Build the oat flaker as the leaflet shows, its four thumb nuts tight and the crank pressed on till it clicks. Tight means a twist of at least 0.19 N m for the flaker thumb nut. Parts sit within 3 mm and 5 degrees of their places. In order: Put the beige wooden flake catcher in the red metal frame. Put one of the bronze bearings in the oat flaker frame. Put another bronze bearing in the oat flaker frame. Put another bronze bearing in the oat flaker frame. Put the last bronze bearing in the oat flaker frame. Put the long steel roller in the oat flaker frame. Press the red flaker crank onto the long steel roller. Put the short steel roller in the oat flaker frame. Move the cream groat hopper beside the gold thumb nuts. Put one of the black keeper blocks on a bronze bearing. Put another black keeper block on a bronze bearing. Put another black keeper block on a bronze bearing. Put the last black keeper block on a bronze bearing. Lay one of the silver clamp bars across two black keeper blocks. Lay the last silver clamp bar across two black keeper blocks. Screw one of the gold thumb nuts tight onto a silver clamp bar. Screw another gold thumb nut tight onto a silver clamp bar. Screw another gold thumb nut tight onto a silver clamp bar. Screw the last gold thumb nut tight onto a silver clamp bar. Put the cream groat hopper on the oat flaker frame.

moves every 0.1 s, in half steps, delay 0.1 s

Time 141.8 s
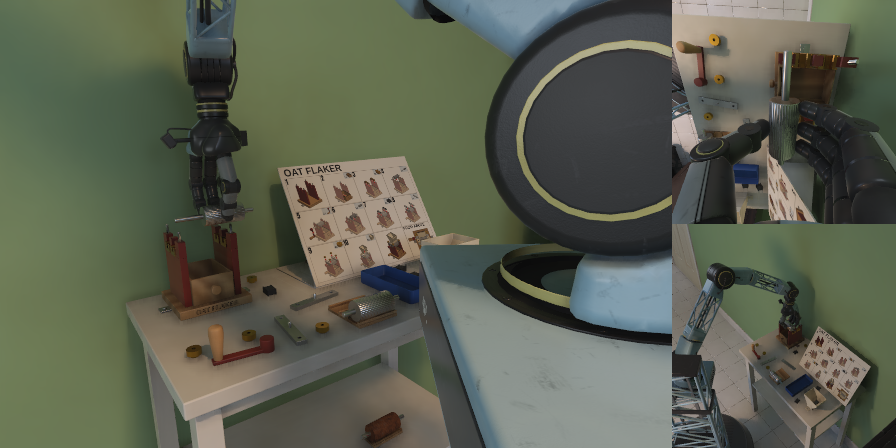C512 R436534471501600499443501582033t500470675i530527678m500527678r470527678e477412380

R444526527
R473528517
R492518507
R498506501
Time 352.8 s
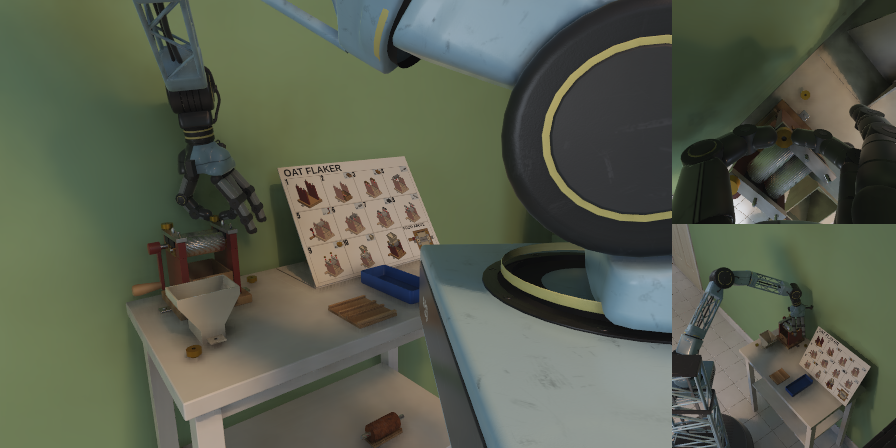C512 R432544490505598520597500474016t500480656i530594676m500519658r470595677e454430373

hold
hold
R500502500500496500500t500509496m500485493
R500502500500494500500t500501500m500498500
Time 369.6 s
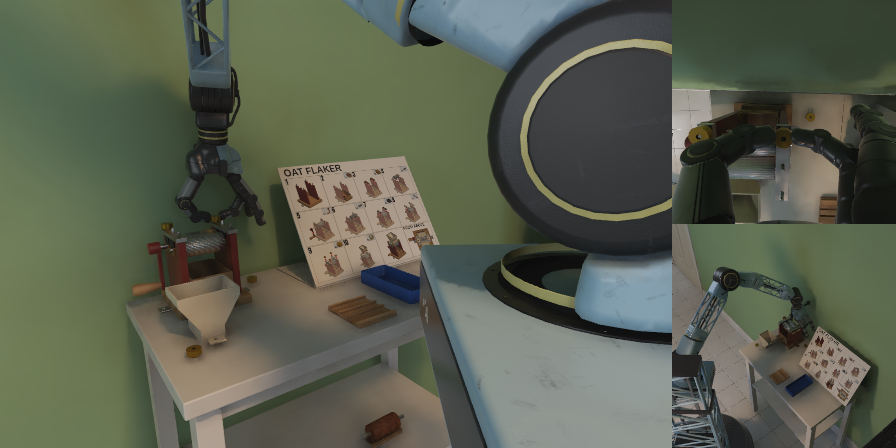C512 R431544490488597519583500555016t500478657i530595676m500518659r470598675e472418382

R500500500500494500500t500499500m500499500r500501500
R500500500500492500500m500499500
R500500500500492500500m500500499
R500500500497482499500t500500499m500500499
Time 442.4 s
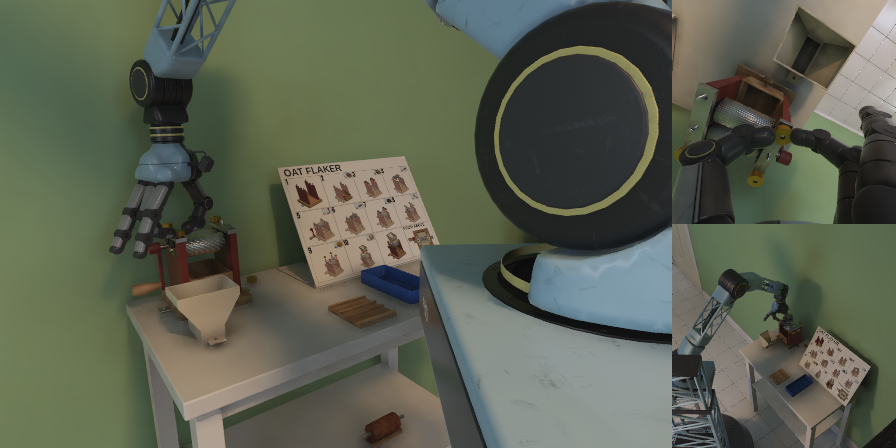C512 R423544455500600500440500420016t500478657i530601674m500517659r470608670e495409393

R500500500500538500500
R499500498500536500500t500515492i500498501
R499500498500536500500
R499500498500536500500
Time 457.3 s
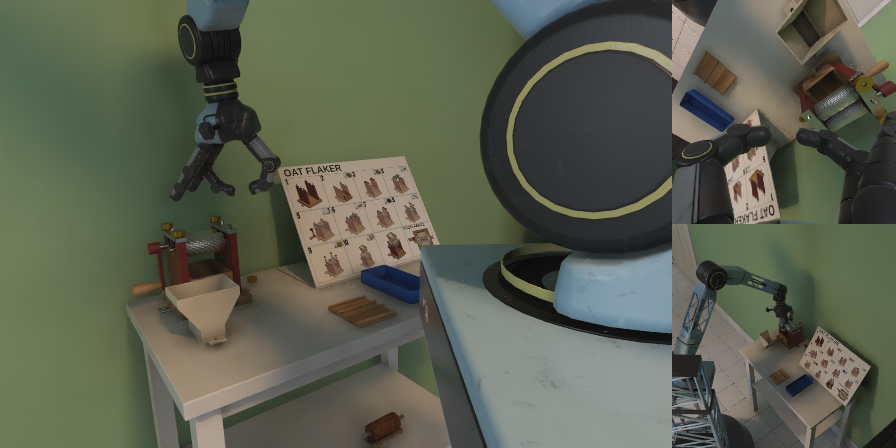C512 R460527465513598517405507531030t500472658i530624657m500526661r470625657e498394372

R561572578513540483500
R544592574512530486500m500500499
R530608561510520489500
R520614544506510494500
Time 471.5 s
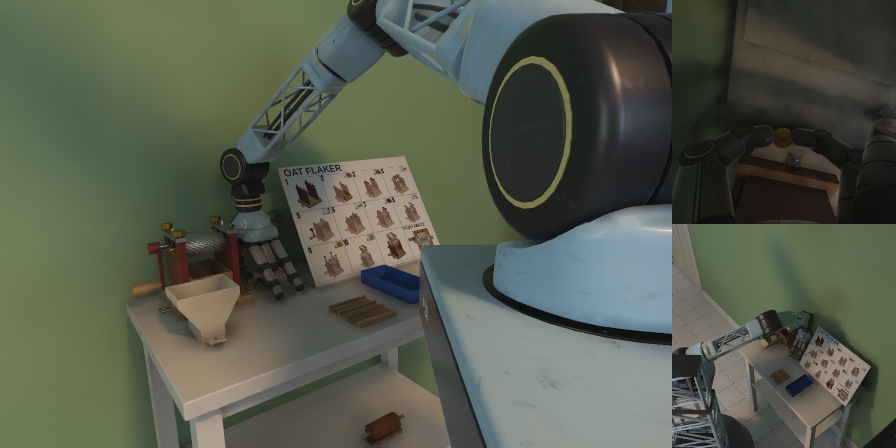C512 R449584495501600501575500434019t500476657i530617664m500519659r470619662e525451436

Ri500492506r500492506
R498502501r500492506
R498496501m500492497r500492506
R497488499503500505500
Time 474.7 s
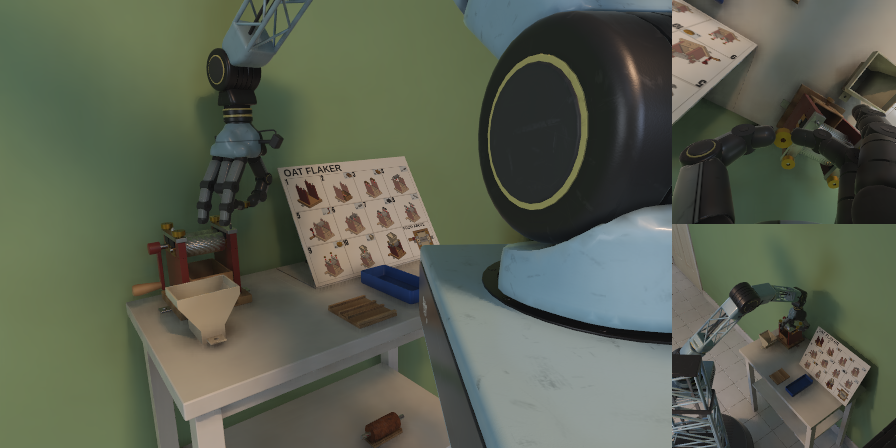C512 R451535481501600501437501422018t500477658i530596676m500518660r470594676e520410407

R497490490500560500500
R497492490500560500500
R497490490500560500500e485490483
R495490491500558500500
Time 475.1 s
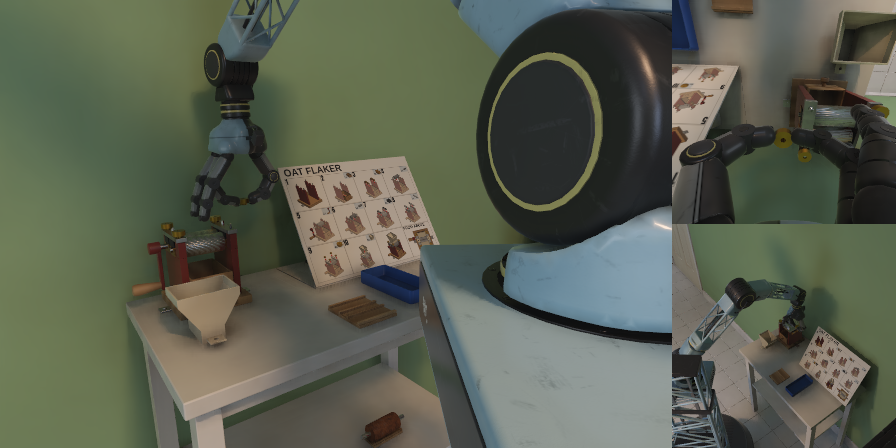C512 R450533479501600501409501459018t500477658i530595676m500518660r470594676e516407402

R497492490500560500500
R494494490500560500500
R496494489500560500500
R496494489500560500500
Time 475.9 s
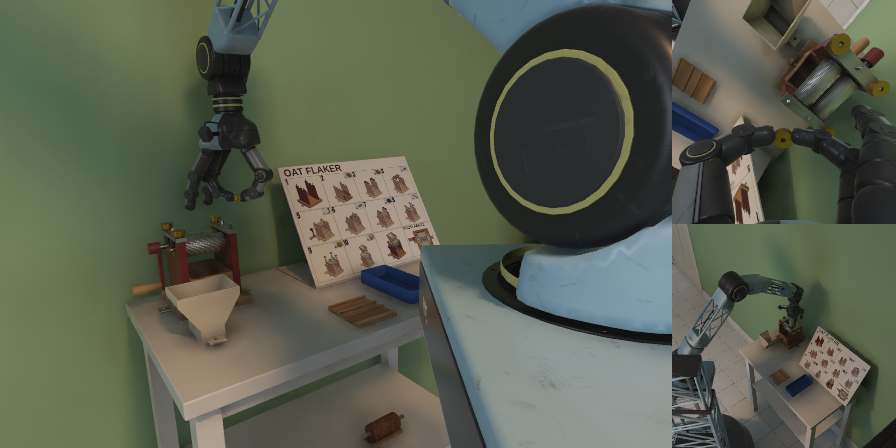C512 R448531475502600500410502543018t500477658i530595676m500518660r470594676e506404394

R494500487500560500500
R496502489502560499500
R494504490502560499500
R493506488500560500500
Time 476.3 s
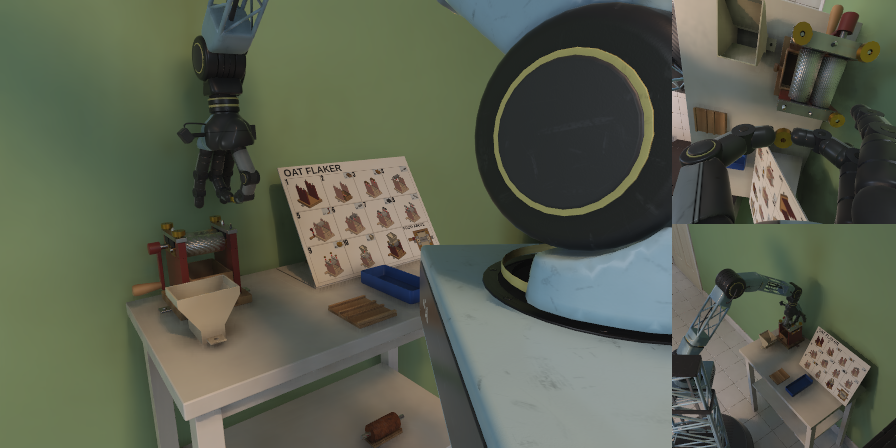C512 R446532472502600500439501579018t500477658i530595676m500518660r470594676e501404390

R494508490500560500500e486500492
R496512493500560500500e484502493
R497514495500560500500
R496516493500560500500
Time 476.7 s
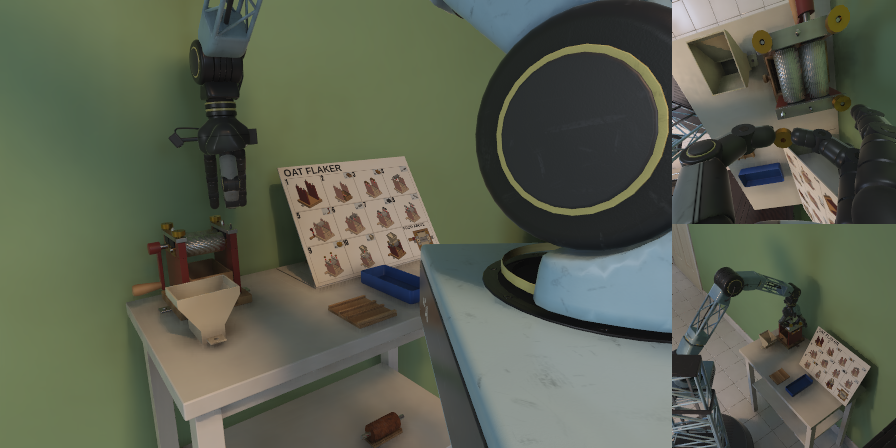C512 R445535470502600499487501599018t500477658i530595676m500518660r470594676e497404388

R497516495500558500500
R501518497500552500500
R500520500500538500500
R500518500501524502500
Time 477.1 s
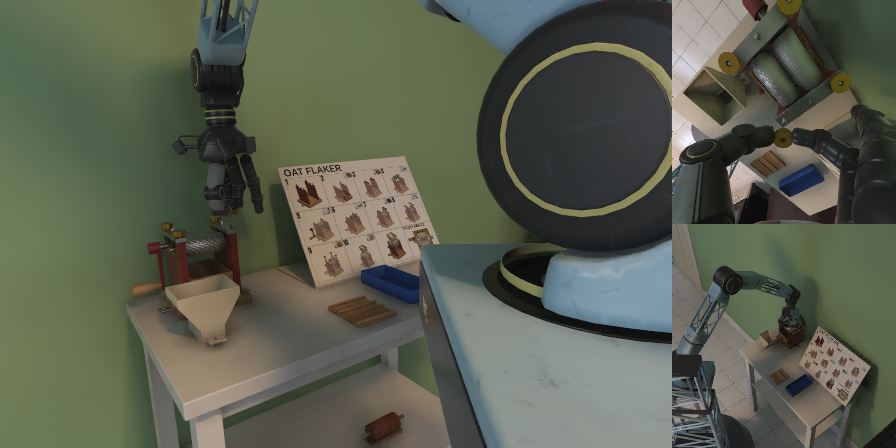C512 R445539470501600498521501598018t500477658i530595676m500518660r470594676e492406387

R500512500501512502500
R500504500
R500500500500502500500t500503499i500499501m500493497
R500500500t500502499i500501499m500496498r500502499
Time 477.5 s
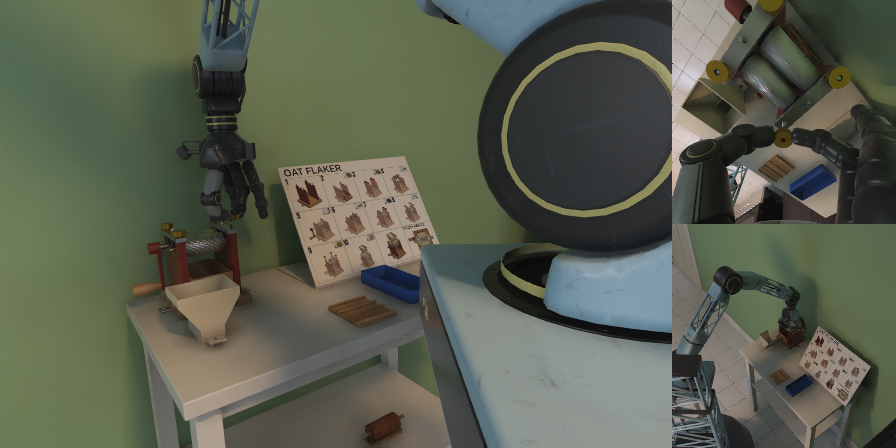C512 R445540470501600498525501597018t500477658i530595676m500518660r470594676e492406387

Ri500505498r500506498
Ri500507496r500507497
Ri500507497r500507497
hold
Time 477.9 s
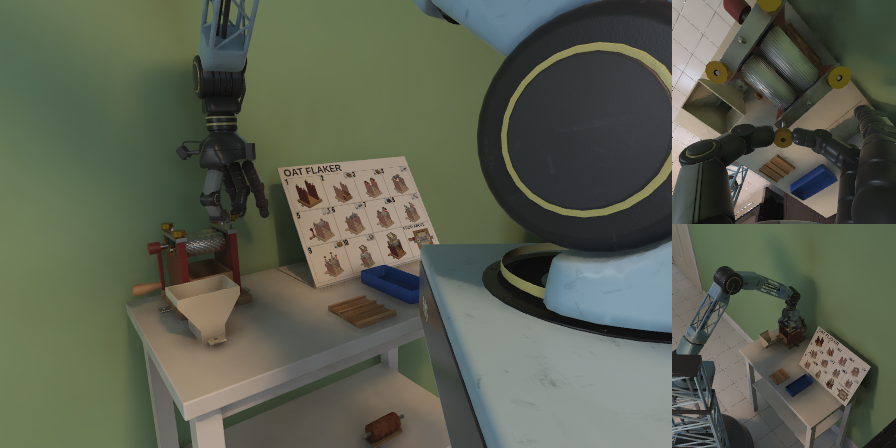C512 R445540470501600498525501597019t500477658i530601673m500519660r470601673e492407387

Ri500503498r500503498
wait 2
R494500501502500499500
R489500502503500498500
R491500501
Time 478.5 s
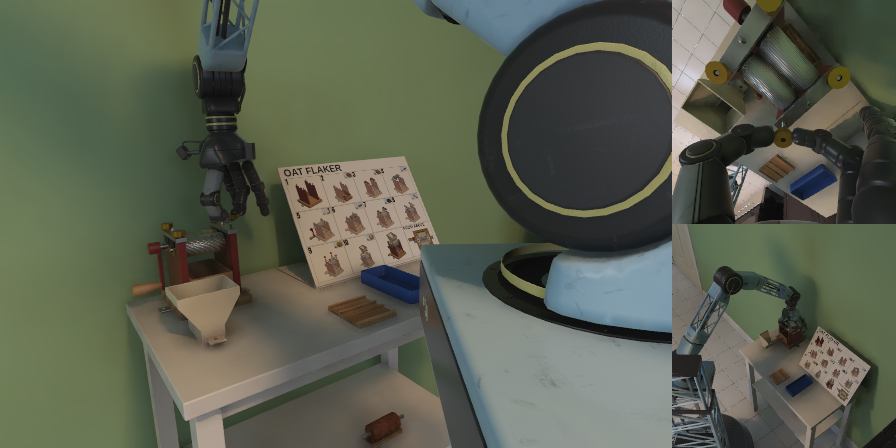C512 R444540470501600500525500597019t500477658i530604671m500519660r470604672e491407387

hold
hold
hold
hold
R500502500
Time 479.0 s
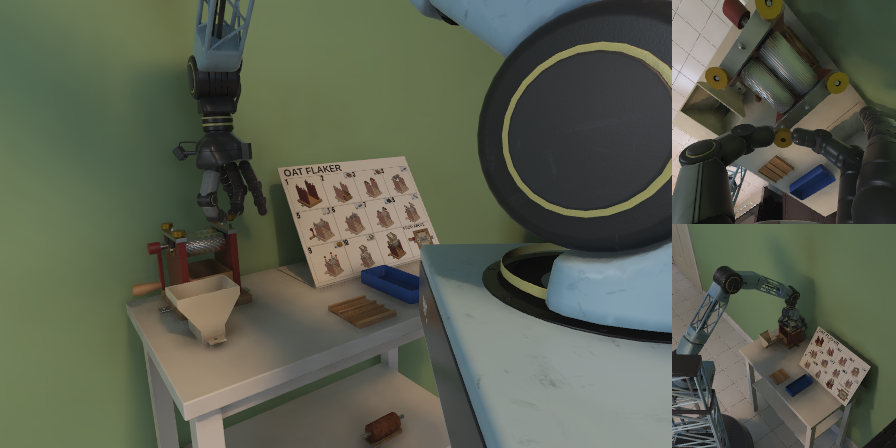C512 R443540470502600500525500597019t500477658i530604671m500519660r470604672e490407387

R500506500
R500508500
R500508500
R500508500
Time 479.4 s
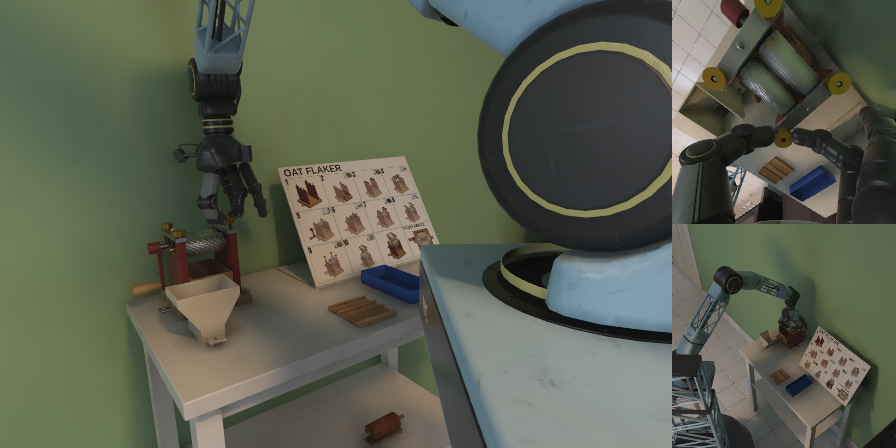C512 R443542471502600500525500597019t500477658i530604671m500519660r470604672e490408387

R499508498
R500508500
R500506500
R500506500
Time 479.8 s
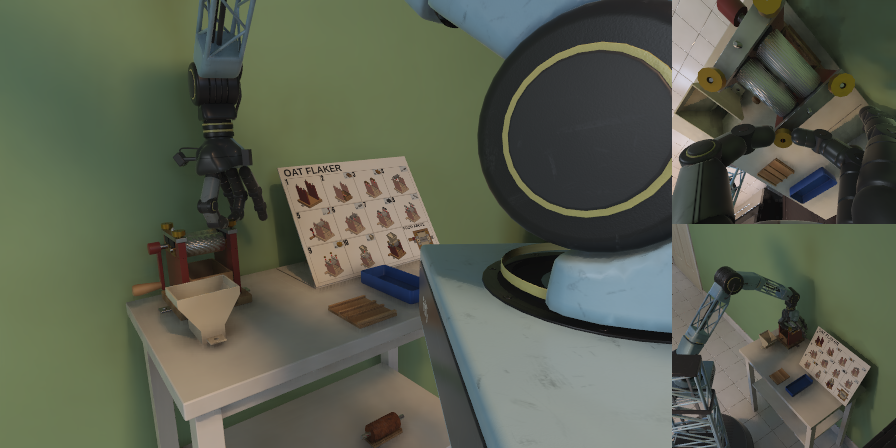C512 R443544471502600500525500597018t500477658i530604671m500519660r470604672e489408388

R499506498m500495498
R500500500t500502500
Ri500498501m500494498r500498501
Ri500496502r500497502
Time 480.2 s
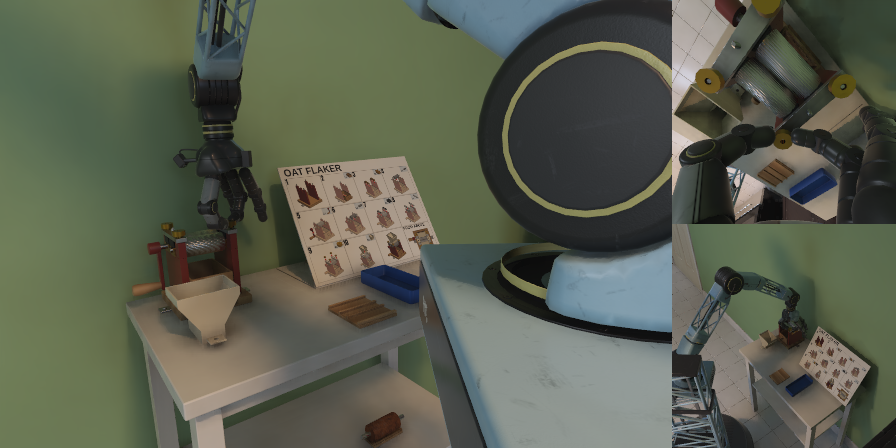C512 R443544471502600500525500597018t500477658i530603672m500518659r470603672e489409388

Rt500503499i500496503r500496502
Ri500496502r500496502
hold
Ri500498501m500495498r500498501
R502500499500516500500t500502499i500502499m500496498r500501499
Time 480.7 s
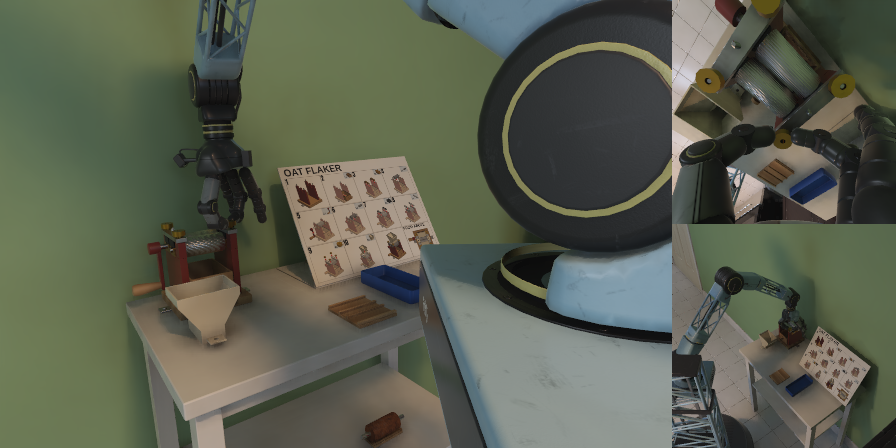C512 R443544471502600500527500596018t500477658i530599674m500518660r470599674e489409388

R502500499500542500500i500504498r500503498
R503500501500558500500r500504498
R503500501500562500500t500503499i500501499m500494497r500502500
R503500501500562500500i500497501m500493497r500498502
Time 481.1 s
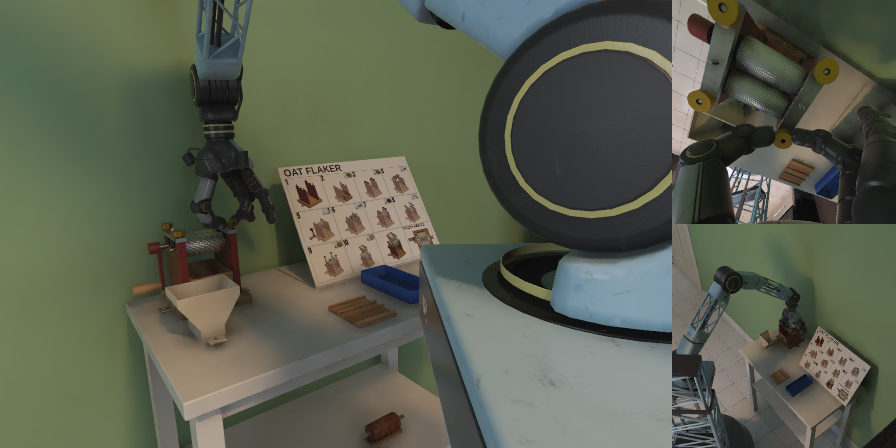C512 R444544471501600499564500577018t500477658i530601673m500519659r470603673e486409386

R503500501500562500500t500504499i500495503m500492497r500495503
R502500499500544500500i500495503m500491496
R502500499500520500500t500505498
Ri500497501r500497501
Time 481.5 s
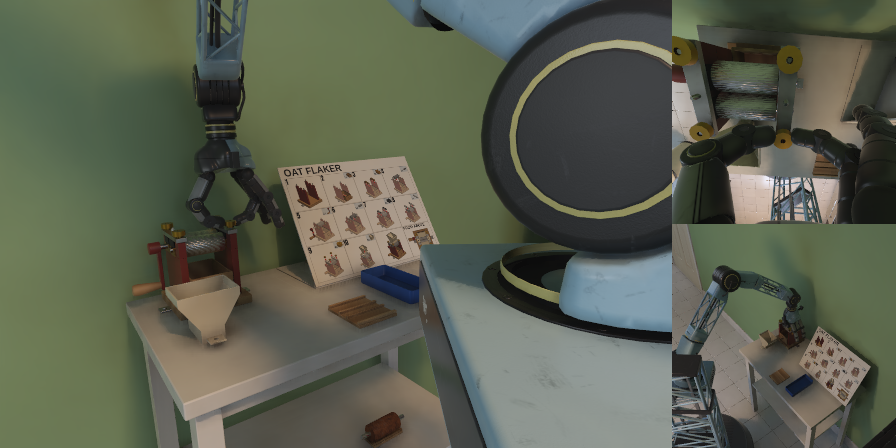C512 R444544471501600499582500557017t500478658i530597675m500518659r470598675e483410384

hold
Rt500504498
R501500497500502500500t500502499m500496498
R501500497500504500500t500499500i500501500m500499500r500502499
R501500497500508500500m500501500
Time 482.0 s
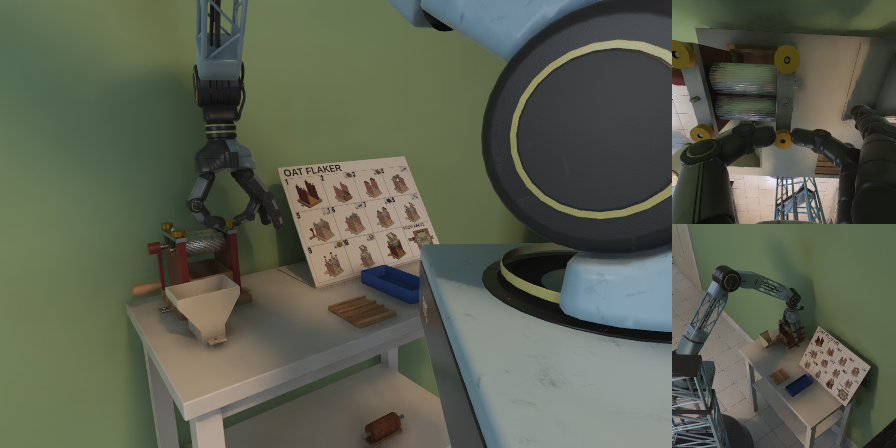C512 R444544471501600499583500555018t500477658i530595676m500519660r470596676e482410384

R502500499500508500500t500499500
R502500496500498500500t500499500m500501500r500501500
R503500493501482502500t500498500
R505498492503470501500t500494500i500504498m500505499r500503499
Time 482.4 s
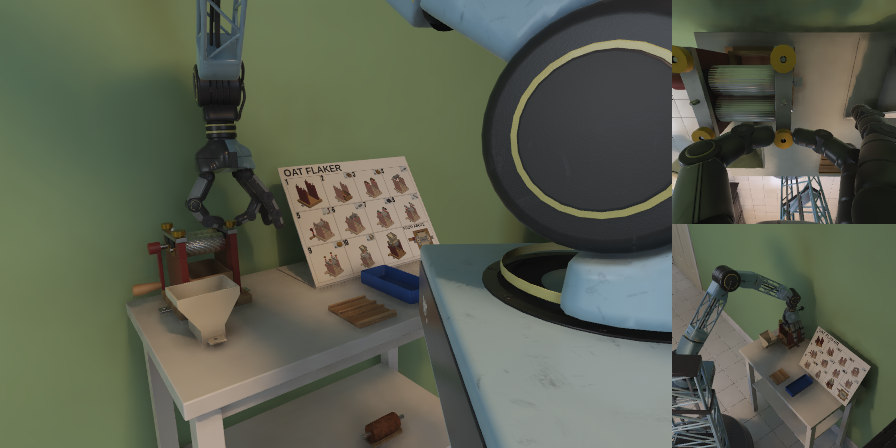C512 R444544471500600499582500557022t500476658i530596676m500521660r470598675e483410384

R502498496503468501500t500493501i500515491m500506500r500514492
R490498506501476502500t500494500i500517490m500507500r500516490
R478500522t500499500i500516490m500503500r500516489
R469500514i500513491r500514489
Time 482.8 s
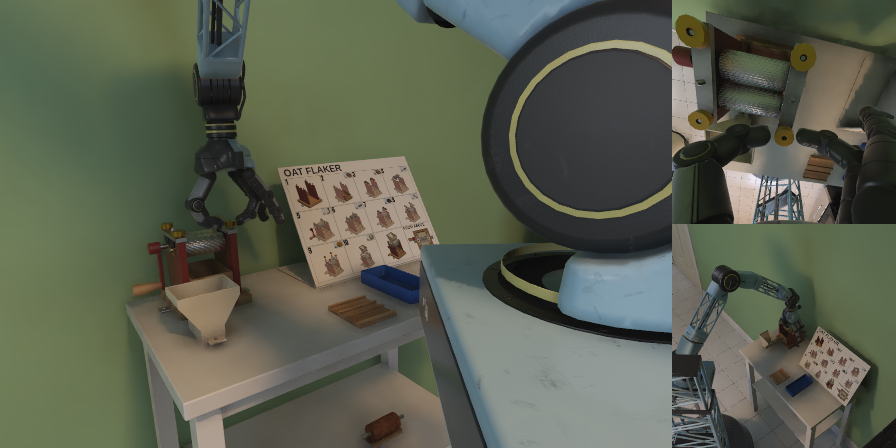C512 R443543471500600500571500570033t500470658i530610668m500527660r470611668e484410385

R463500489i500510492m500499500r500511491
R482498478t500501500i500508493
R513498483i500506495r500504497
R529500487i500503498
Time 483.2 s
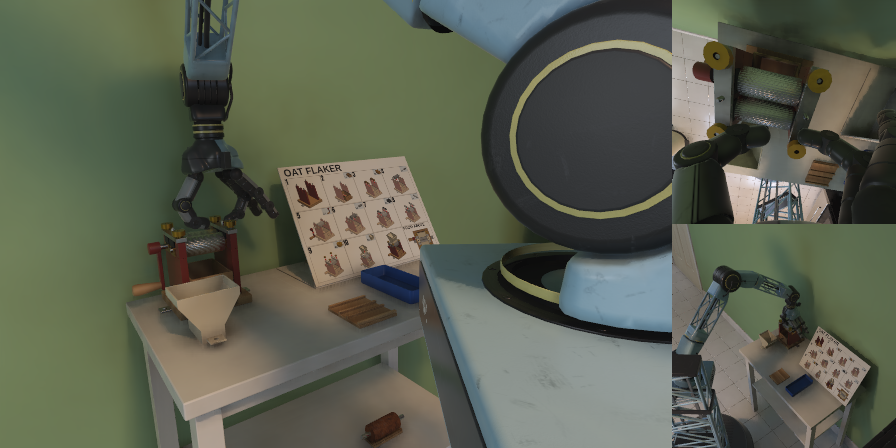C512 R438543470500600500571500570032t500471658i530621659m500527660r470623658e482410384

R533502480500500500500m500499500
R524500469i500501500
R514500461m500495499
R527500486
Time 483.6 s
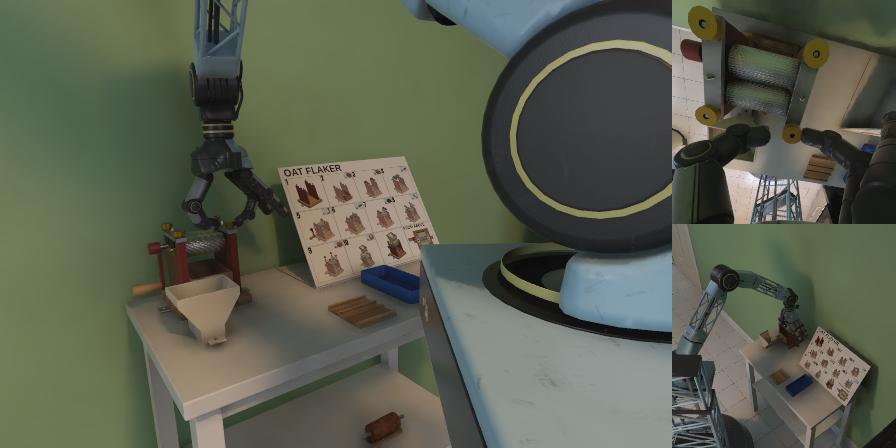C512 R444544465500600500571500571035t500471658i530625657m500530661r470624657e485406380

R552500527m500493498
R543500544m500497499
R500500528m500501500
R469500514
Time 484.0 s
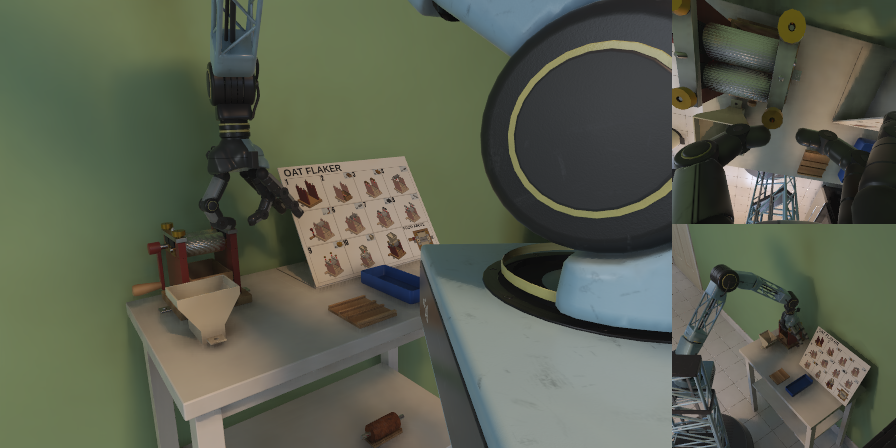C512 R451544470500600500571501571031t500471658i530625657m500525660r470624657e488407384

R462498523
R474500534t500503499e490522522
R485500542
R476500514t500505498
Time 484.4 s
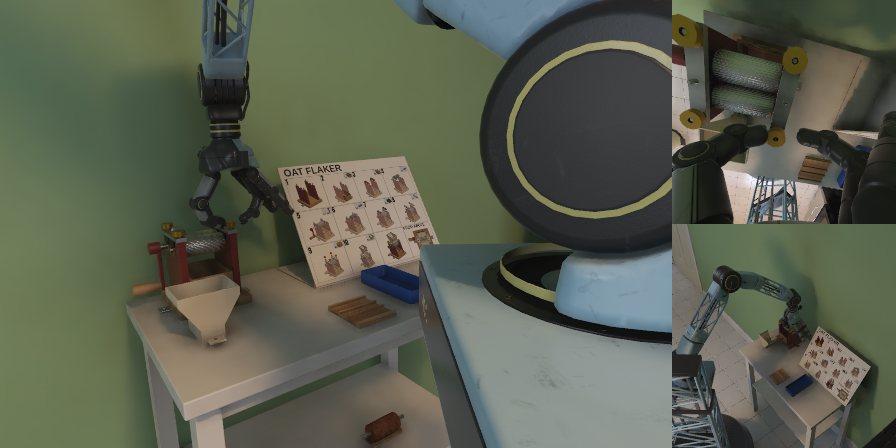C512 R444543475500600500571500571034t500468659i530625657m500526660r470624657e485411388

R454502470t500505498
R461498451t500502499
R499498468
R528500485t500499501
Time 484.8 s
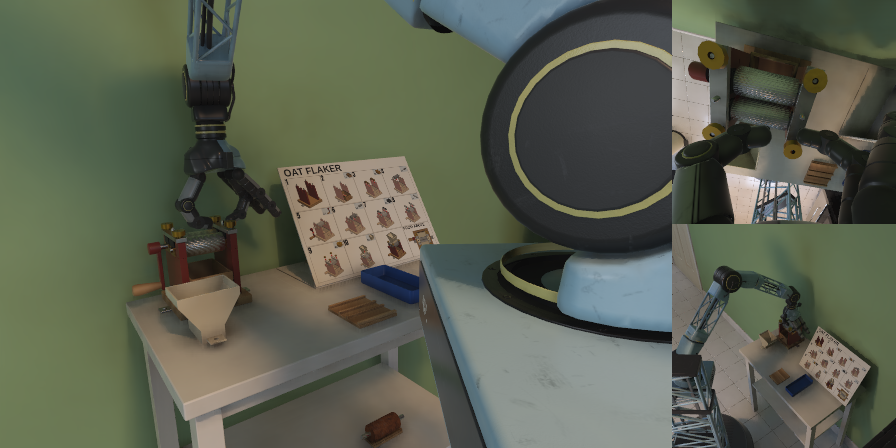C512 R438543470500600501571500571031t500473657i530625657m500527660r470624657e483410384

R533502480
R521498469m500497499
R515500463m500495499
R528500488m500493498
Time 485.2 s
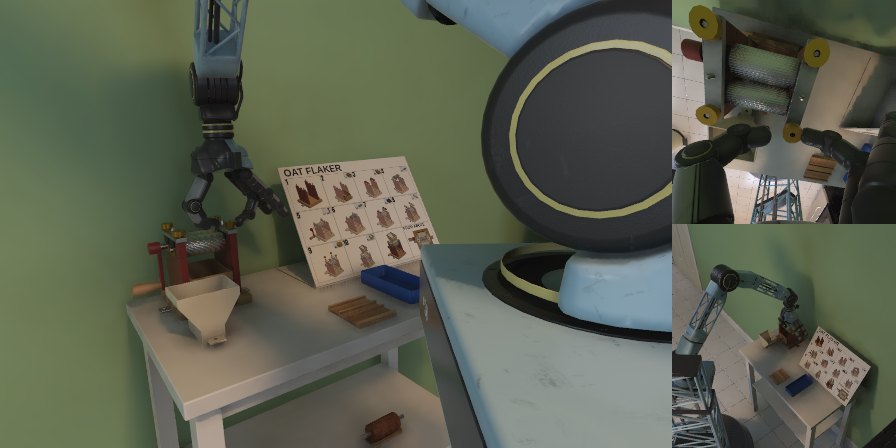C512 R444544465500600500571500571035t500472658i530625657m500530661r470624657e486406381

R550500528m500493498
R541500545m500498499
R500500528m500501500
R469500514
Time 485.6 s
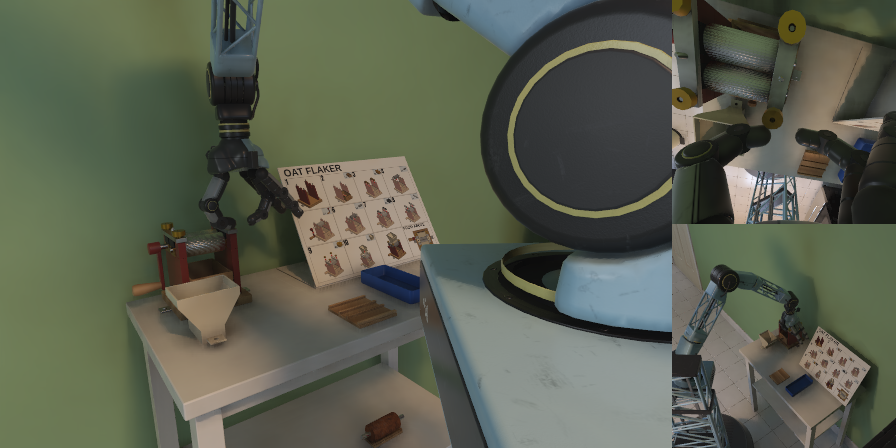C512 R451544470500600500571501571031t500471658i530625657m500525660r470624657e488406384

R462500523
R475502536
R487500541t500504498
R476500514t500505498
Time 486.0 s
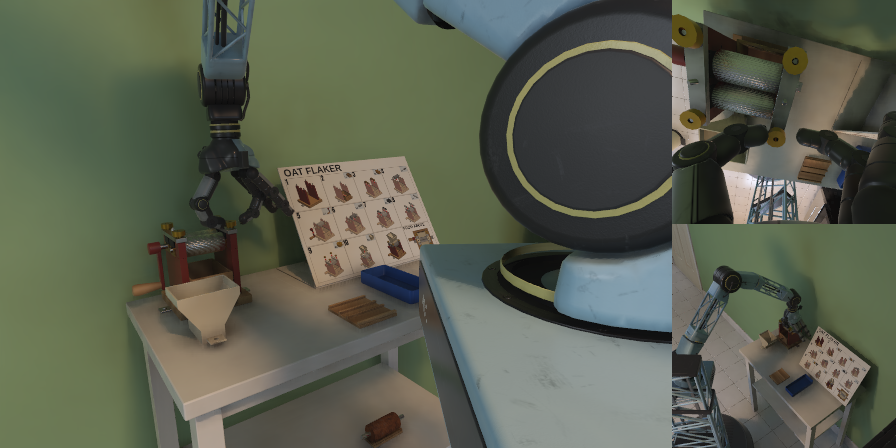C512 R444543475500600500571500571034t500468659i530625657m500525660r470624657e485411387

R453500468t500506498
R460498449t500503499
R499498468t500500501
R529500487
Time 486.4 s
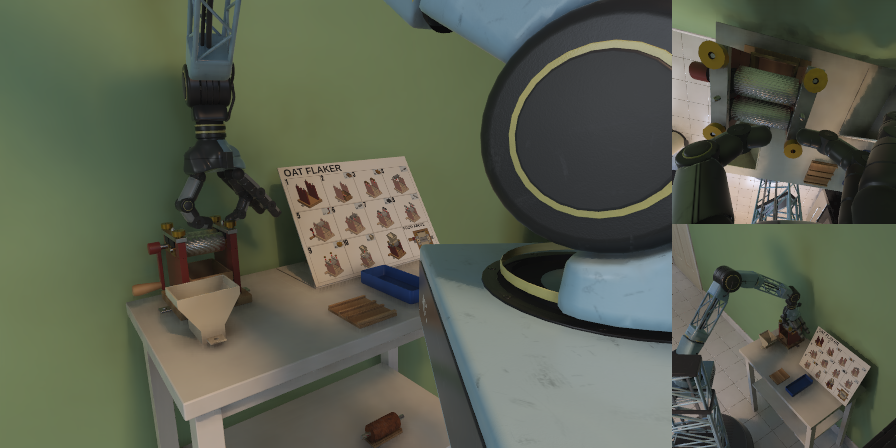C512 R438543470500600501571500571031t500473657i530625657m500527660r470624657e482410383

R535502481t500499500
R523500468t500499500
R514500461m500496499
R527500486m500494499
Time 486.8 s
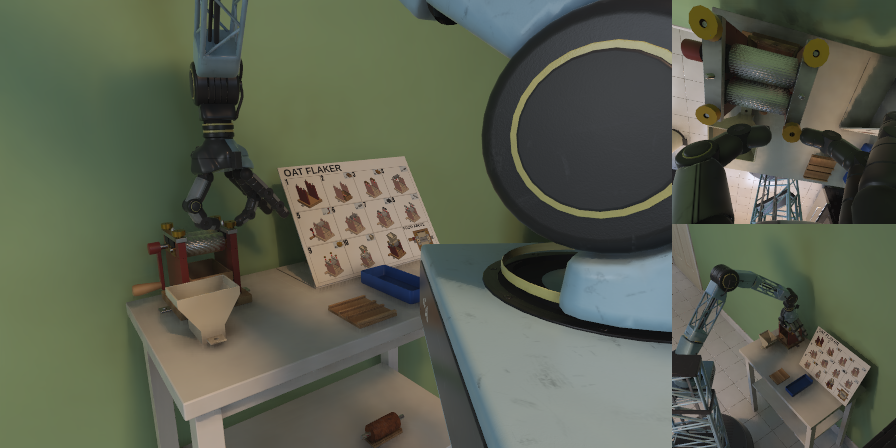C512 R444544465500600500571500571034t500472658i530625657m500530661r470624657e485406380

R553500529
R542500547
R499500529m500501500
R469500514m500501500
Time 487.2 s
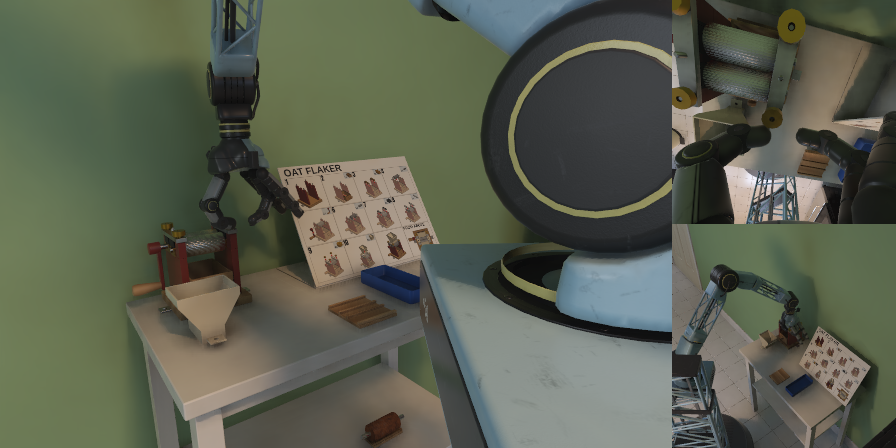C512 R451544470500600500571501571030t500471658i530625657m500525660r470624657e488407384

R462500523
R475502536
R485500542t500504499
R495500534t500505498e501518525
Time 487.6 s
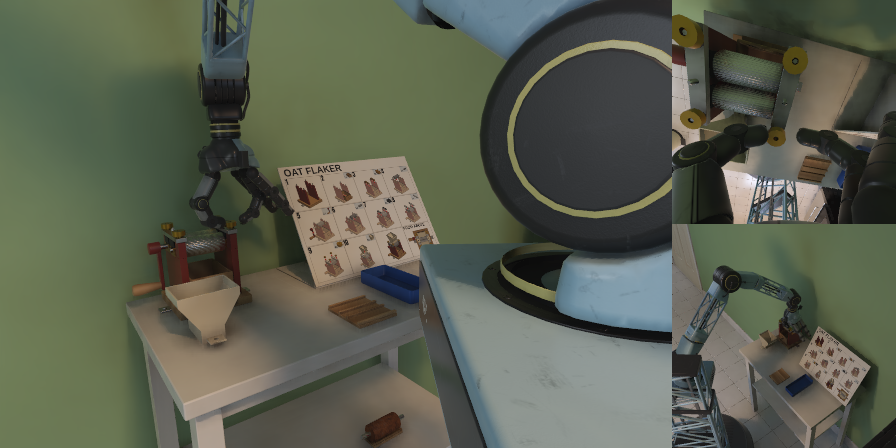C512 R444543476500600500571500571033t500469659i530625657m500526660r470624657e484411387

R500502516
Rt500504499
Rt500502499
hold
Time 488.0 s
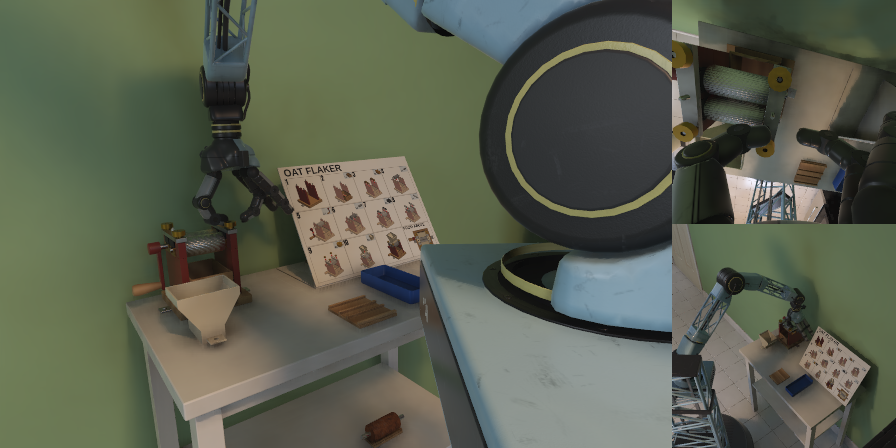C512 R444544478500600500571500570029t500473658i530625657m500526660r470624657e485412389

R481498481
R454498451
R461500447t500499501
R500500469t500498501
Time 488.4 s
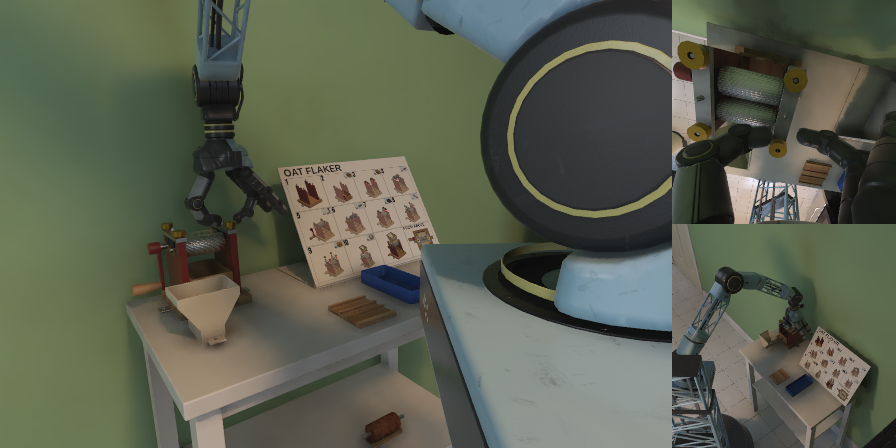C512 R438544471500600500571500571028t500474657i530625657m500526660r470624657e482411384

R529498487
R534500479
R523500468
R513500464m500495498
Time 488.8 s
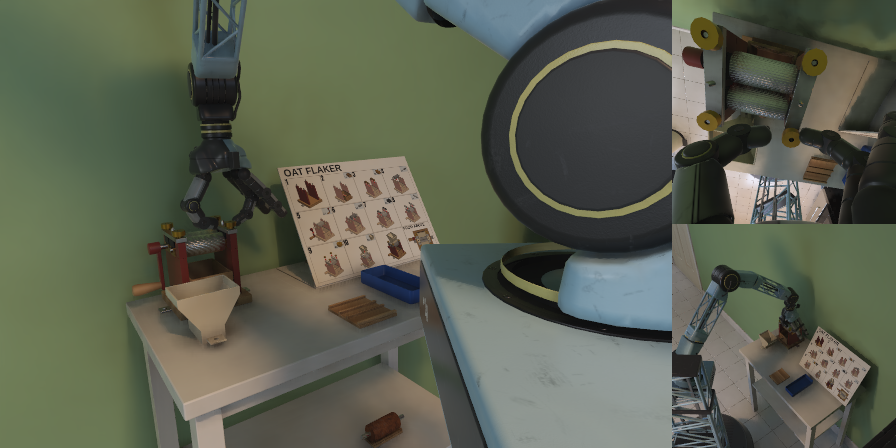C512 R443543468500600500571500571034t500472658i530625657m500530661r470624657e485407382

R525500487m500494498
R552500527m500493497
R543500544m500497499
R501500529m500501500
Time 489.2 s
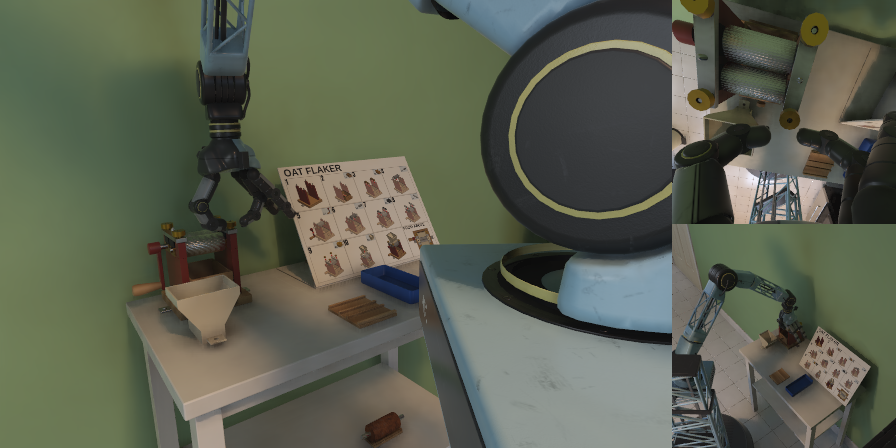C512 R451543469500600500571500570029t500472658i530625657m500524659r470624657e489406383

R469500514m500502501
R462500523
R472502535
R485502542t500503499
